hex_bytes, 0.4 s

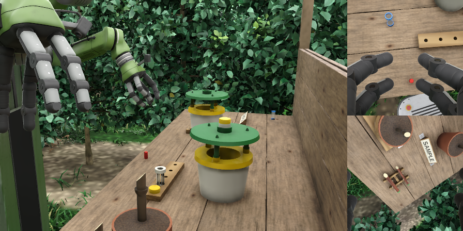R -168 101 408, 16 93 -33, 71 -34 -62, 126, tips 18 -74 147, 18 74 147, -18 74 147, -18 -74 147. L -84 240 1160, 53 82 -22, -38 0 -92, 29, tips 19 23 147, 18 -23 147, -18 -22 146, -18 22 147. Base. Camera 453, 0 25 97, 100 0 0

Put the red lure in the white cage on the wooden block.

8048017FF800800800000800800800800800800800800800800800800800800800800800800C388008008008008008008008008008008008007E26F680F
